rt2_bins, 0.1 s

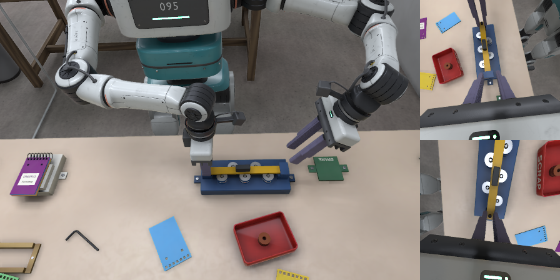R 466 75 71, 0 0 -100, 100 -5 0, 17. L 464 306 127, -1 -47 -88, -100 3 0, 34. Base. Camera 851 111 730, -59 -3 -81, 2 100 -5

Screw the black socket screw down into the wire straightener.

0 128 128 128 128 128 167 222 128 128 128 128 128 128 186 128 128 128
